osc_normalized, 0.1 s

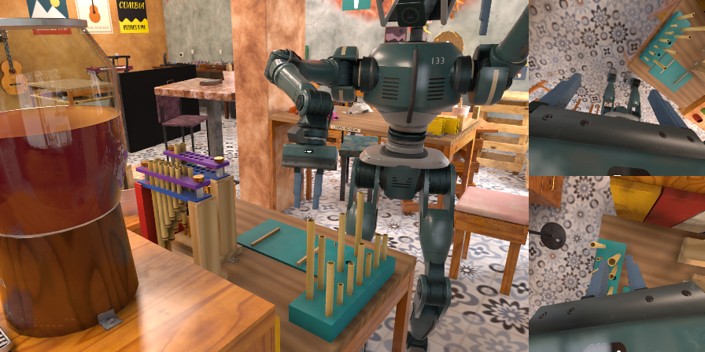R 670 -216 277, 37 0 -93, 2 -100 0, 28. L 492 162 612, 0 0 -100, 0 -100 0, 110. Base. Camera 1423 -69 615, -90 -28 -34, -29 96 -2

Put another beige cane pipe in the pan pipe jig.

[0.004, 0.014, -0.022, 0.001, 0.002, 0.007, 0.49, 0.000, 0.000, 0.000, 0.000, 0.000, 0.000, -1.00, 0.000, 0.000, 0.000]
